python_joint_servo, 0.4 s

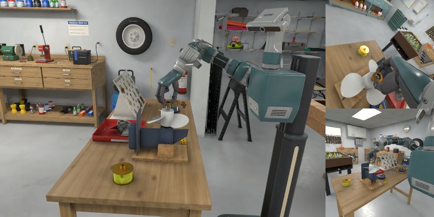R joints 115 27 -97 110 81 -66 60, 500 73 262, -1 0 -100, 88 47 0, 27, tips 16 26 124, 24 69 125, 6 69 125, -10 43 56, -22 42 51. Torso joints 637. Camera 488 1075 557, 3 -95 -31, -100 -4 3
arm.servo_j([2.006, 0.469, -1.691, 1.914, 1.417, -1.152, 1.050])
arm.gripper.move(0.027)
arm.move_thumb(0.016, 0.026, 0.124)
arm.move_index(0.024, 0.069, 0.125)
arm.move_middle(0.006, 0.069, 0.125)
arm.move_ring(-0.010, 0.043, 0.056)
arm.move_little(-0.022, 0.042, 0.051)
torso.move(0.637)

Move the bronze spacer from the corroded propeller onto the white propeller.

arm.servo_j([1.970, 0.470, -1.713, 1.937, 1.360, -1.132, 1.084])
arm.gripper.move(0.013)
arm.move_thumb(0.018, 0.052, 0.115)
arm.move_index(0.022, 0.055, 0.121)
arm.move_middle(0.006, 0.056, 0.120)
arm.move_ring(-0.010, 0.042, 0.056)
arm.move_little(-0.021, 0.041, 0.051)
